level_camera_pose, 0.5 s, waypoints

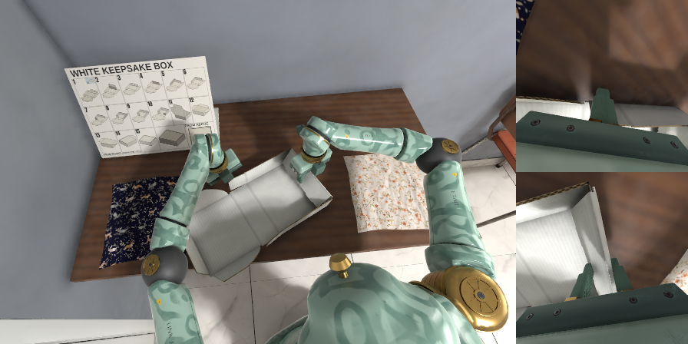R 135 718 396, -1 100 -1, 85 2 52, 32. L -107 737 398, 18 98 11, 84 -21 50, 0. Base. Camera 764, -2 87 50, 100 2 0
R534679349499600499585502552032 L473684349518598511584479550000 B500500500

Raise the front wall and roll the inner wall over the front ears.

R534682349500600499585501553027 L473684350518598510584479551000
